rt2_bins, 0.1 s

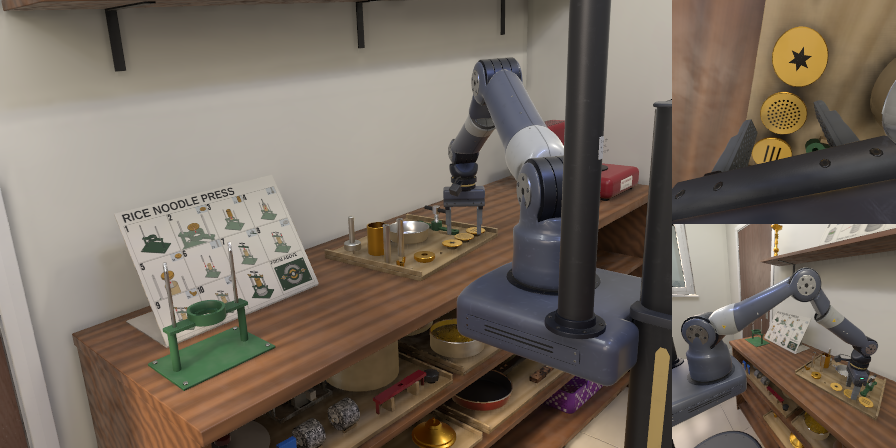R 526 -373 47, 0 0 -100, 80 60 0, 70. Base. Camera -468 1009 597, 71 -64 -29, -68 -73 -7

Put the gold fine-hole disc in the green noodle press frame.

0 128 128 126 128 128 128 93 128 128 128
